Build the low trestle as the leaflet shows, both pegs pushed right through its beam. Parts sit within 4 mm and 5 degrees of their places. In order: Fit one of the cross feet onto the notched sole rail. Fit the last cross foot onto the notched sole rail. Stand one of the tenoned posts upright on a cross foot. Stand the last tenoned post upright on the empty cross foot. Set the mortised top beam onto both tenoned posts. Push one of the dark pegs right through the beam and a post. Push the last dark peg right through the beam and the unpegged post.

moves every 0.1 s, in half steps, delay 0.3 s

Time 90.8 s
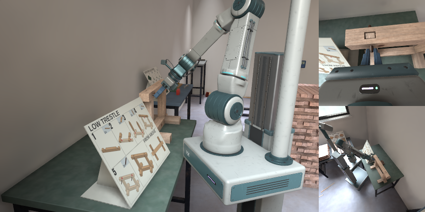C515 R495568552434574515524502597011e583470495

hold
hold
hold
R508496499
R517492495500500498500
R527484493499496496500
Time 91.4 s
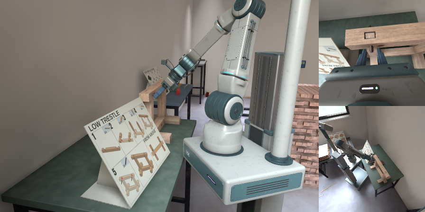C515 R495568552434573515524502597030e584470496

R529474489498492490500
R521464490497484480500
R506456489495474470503
R484454491495464460500
R464452494498458454500
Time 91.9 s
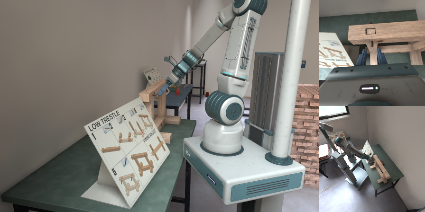C515 R501563550437577512520501598030e581467487

R438456497501456449500e318508467
R425464499505456448500e321526475
R417478502511454449500
R409490504516454451503
R403508505518454452500
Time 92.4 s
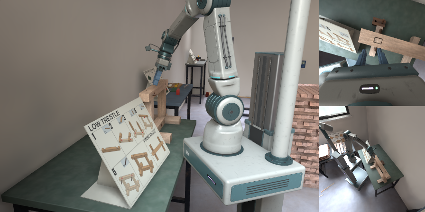C515 R492551549471596495485501599033e546465476

R402522509522456453500
R407540512527456457500
R413556511530456460500
R423574512533458466500
R431586512533460470500
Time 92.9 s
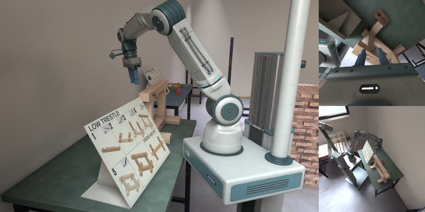C515 R468552551517598510446501584036e508479473

R445598510534462474500
R459604509533464478500
R473596509527470483500
R481582507522476488500
R489560504517484493500
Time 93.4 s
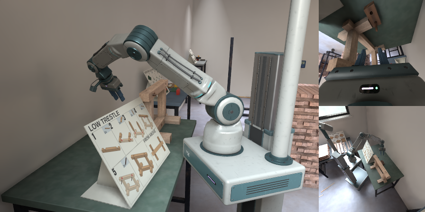C515 R449575554534581547419501558036e485501463

R496540501511490496500
R500518500
hold
hold
hold
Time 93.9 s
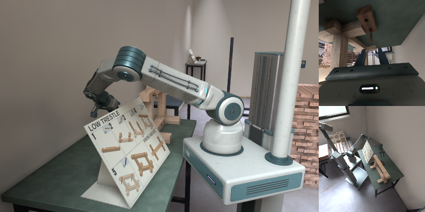C515 R446593556532569565410500544036e476517454

hold
R503508508
R509516517
R515530528
R521540537
R521542537
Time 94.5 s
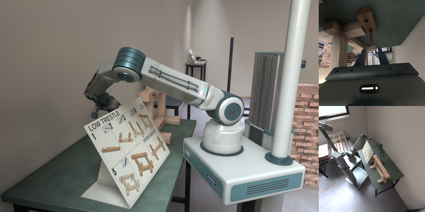C515 R446594557532569565410500544036e475518454

R518536533
R515530526
R511524518
R506516511
R503510508
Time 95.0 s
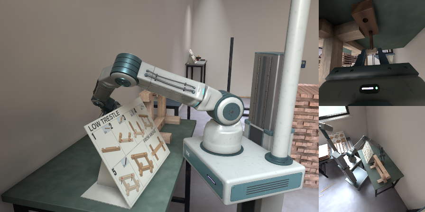C515 R451603566532569565410500544036e472523460

R503504506
hold
hold
R500500500500502500464
hold
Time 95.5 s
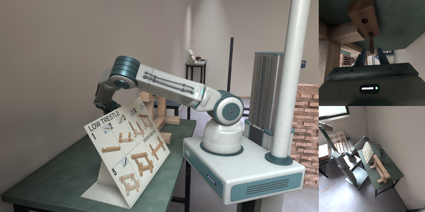C515 R453607568532569565410500544036e471525462

hold
hold
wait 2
R500490500
R500478500
R502458500
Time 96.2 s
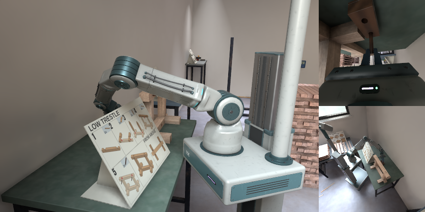C515 R453607568533569565411500545011e471525462

R502442500496504503500
R506420501491510506500
R511404504487514506500
R517394505483516509500
R524390508480520512500
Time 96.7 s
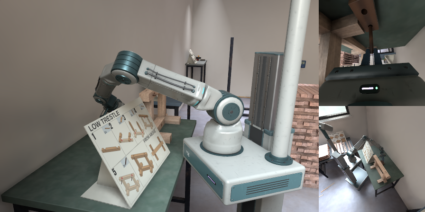C515 R453598568533570564411500546011e473519462

R535390514478524516500
R542394519476526516500
R551402526477526518500
R558408530477526520500
R569418535479528522500
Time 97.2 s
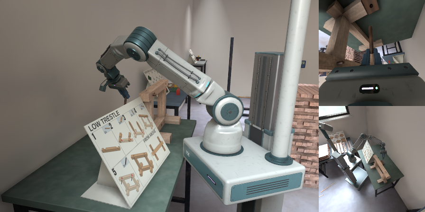C515 R458570570534582546420499560011e485500472

R576426539480528524500
R581438545480528526500
R586448550481528528500
R591460553482528527500
R593470555483530529500
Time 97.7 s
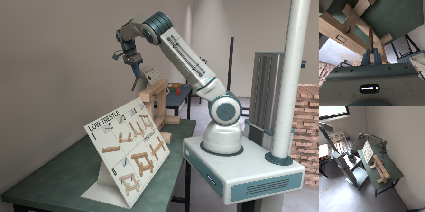C515 R475546579524595519438500578011e500487488

R595484556485530531500
R596494558487530533500
R595506556488530535500
R594518559490530534500
R590534559492532536500e550518562
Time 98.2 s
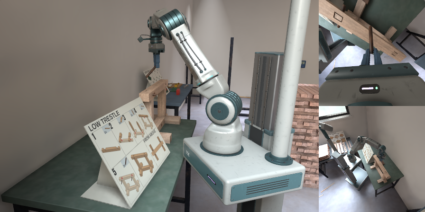C515 R499536593499600500462500592011e515484507

R583548557494534538500
R574560552499534539500
R565572545501534540500
R549582538503532538500
R532586533504532536500
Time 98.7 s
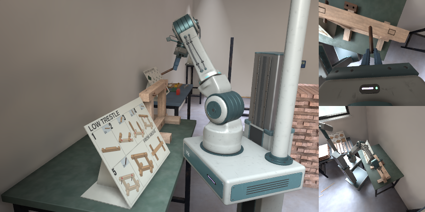C515 R524542609465594496490501600011e530487525

R514574524505526528500
R501556516503518520500
R490532510502510512500
R489516506501506506500
R492506501
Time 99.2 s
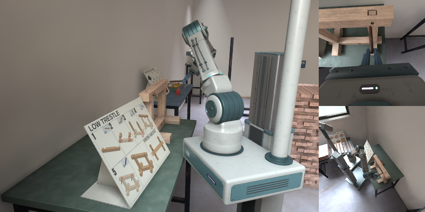C515 R536563619437576513520500598011e540492535

hold
hold
hold
R498500498
R493500497
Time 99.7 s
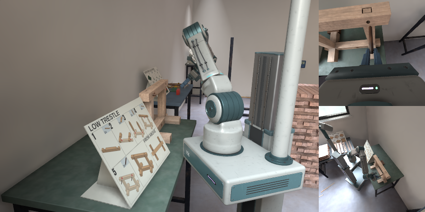C515 R534568621433572517525501597011e540494536

R489500498
R487500498
R489500498
R491500497502500500500
R494500499
R494500501
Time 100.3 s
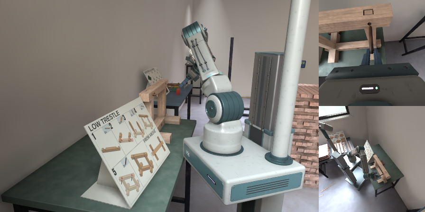C515 R531568621433572517525501597011e539493536

R492500503
R492500501
R492500501
R492498501
R492498501e490506502
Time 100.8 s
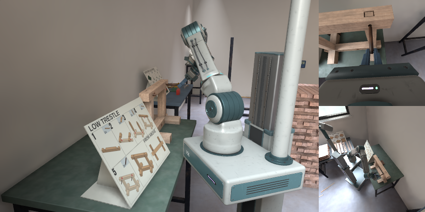C515 R529568621433572517525500597011e538493535

R490500502
R488500502
R490498504
R490500502
R490500502
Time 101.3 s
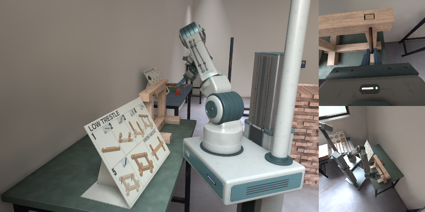C515 R527568621433572517525500597011e536494535

R490500502
R490498504
R489500504
R488500502
R490500502
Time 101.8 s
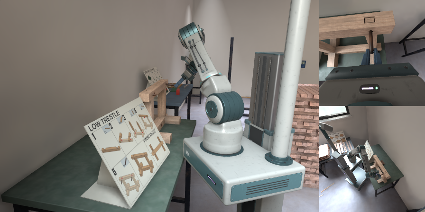C515 R524568622433572517525500597011e535494535

R490498502
R490500502
R488500502
R488500502
R488500502
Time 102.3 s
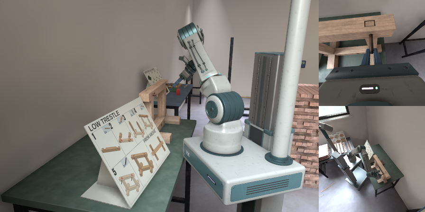C515 R522568623433572517525500597011e534494535

R490500502
R490498502
R490498502
R488500502
R488500502
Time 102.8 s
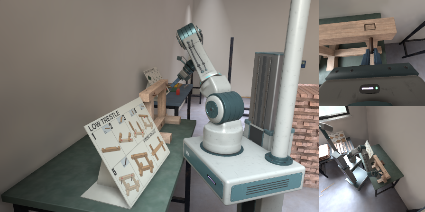C515 R519568624433572517525500597011e533495535

R490500502
R490500502
R490500504
R489500504
R490500502
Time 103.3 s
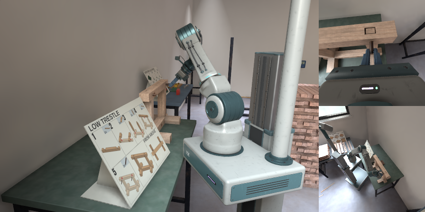C515 R516568624433572517525500597011e532495535

R490500502
R490500502
R490500502
R494498501
hold
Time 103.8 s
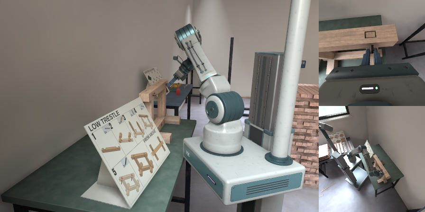C515 R513568625433572517525500597011e531496535

R500500500
hold
R500500500500500500519
hold
hold
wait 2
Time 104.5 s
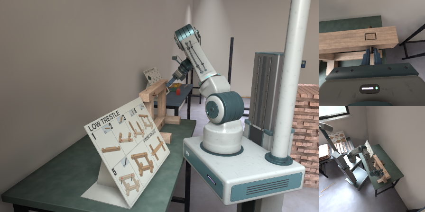C515 R512568625433572517525500597012e531496535

hold
R508496497
R519490495500500500507
R535478492
R547466488500500500518
R558448484
R568432482500500500514
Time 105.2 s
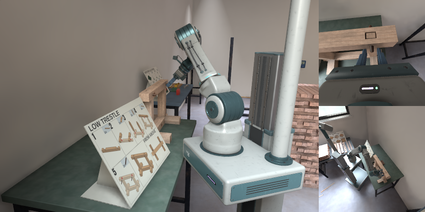C515 R514567625433572517525500597036e532495535

R564426485
R554432486
R537448489
R523464494
R512484498
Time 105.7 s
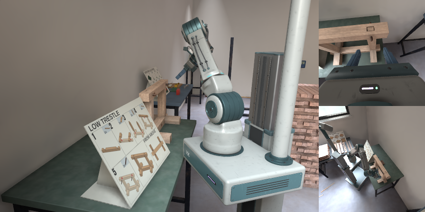C515 R530552621433572518525499597068e539488530

hold
hold
hold
hold
hold
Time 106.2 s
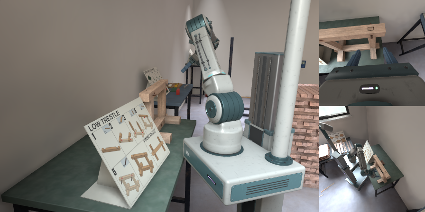C515 R536544619433572517525500597068e543486529

hold
hold
hold
hold
hold
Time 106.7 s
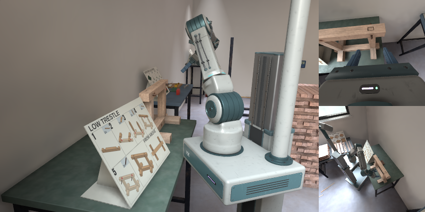C515 R535544619433572517525500597068e543486529

hold
hold
hold
hold
hold
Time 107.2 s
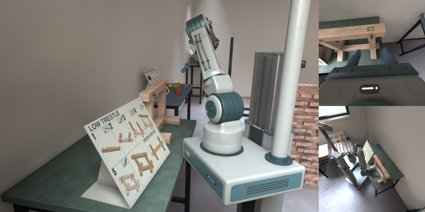C515 R535544619433572517525500597068e543486529

done
